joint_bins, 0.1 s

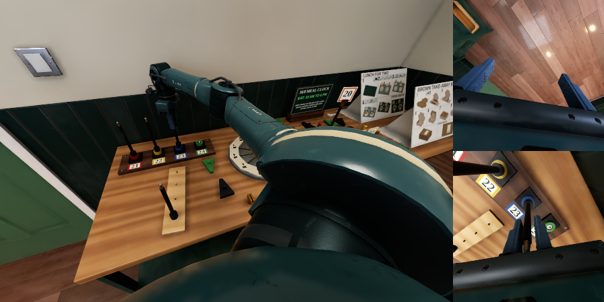R joints 90 33 -80 33 -98 95 -28, 621 -399 156, 0 1 -100, 47 -88 -1, 19. L joints -30 79 55 122 95 -116 32, 291 439 221, 0 0 -100, -12 99 0, 110. Torso joints 364. Base. Head -53 40. Camera 80 -68 501, 46 -61 -64, -80 -60 0

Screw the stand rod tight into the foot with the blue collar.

128 128 128 128 129 128 82 44 128 128 128 128 128 128 128 255 128 128 128 128 128 128
